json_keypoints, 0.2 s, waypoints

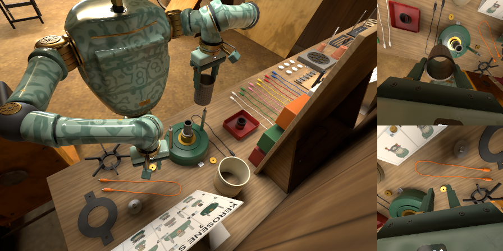R 493 -151 142, -1 0 -100, -34 -94 0, 30. L 404 129 330, 0 1 -100, 0 -100 -1, 65. Base. Camera 782 -257 746, -47 41 -78, 60 80 6
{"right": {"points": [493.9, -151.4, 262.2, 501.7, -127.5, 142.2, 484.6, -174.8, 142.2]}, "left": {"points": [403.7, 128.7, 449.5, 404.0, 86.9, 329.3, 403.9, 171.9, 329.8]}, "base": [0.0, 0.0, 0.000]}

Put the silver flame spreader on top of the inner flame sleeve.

{"right": {"points": [506.9, -191.8, 229.6, 515.7, -168.1, 109.7, 498.1, -215.2, 109.6]}, "left": {"points": [415.5, 81.2, 442.1, 416.4, 43.2, 322.2, 416.4, 118.4, 321.9]}, "base": [0.2, 0.0, 0.000]}
